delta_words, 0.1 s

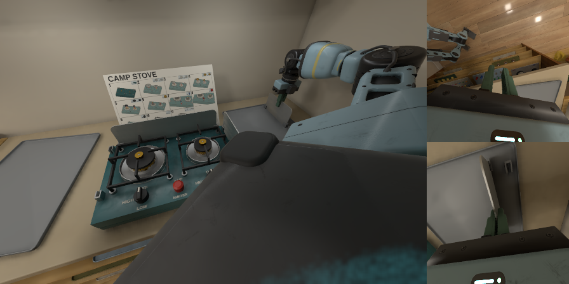R 338 390 647, -2 100 0, 95 1 30, 3. L -416 249 -182, 0 100 0, -97 0 24, 18. Base. Head -54 46. Camera 472, 0 72 69, 100 0 0

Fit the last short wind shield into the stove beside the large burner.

R left 1 up 13 tipaway 0 close 3 L right 0 B500500500
